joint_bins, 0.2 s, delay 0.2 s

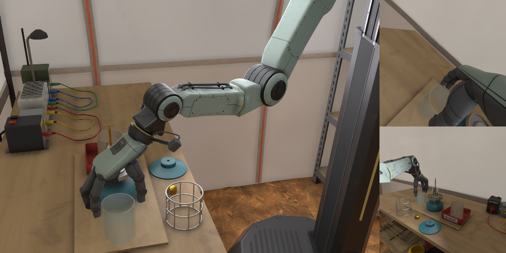R joints -41 27 75 -8 -66 14, 604 442 102, 0 0 -100, 88 47 0, 90, tips 19 1 149, 31 110 150, 8 111 150, -13 48 79. Torso joints 655. Base. Camera 406 1183 698, 4 -89 -46, -100 -6 2

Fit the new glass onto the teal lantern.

128 128 128 128 128 128 199 129 128 127 128 128 128 128 127 128 128 128 128 128 128 128 128
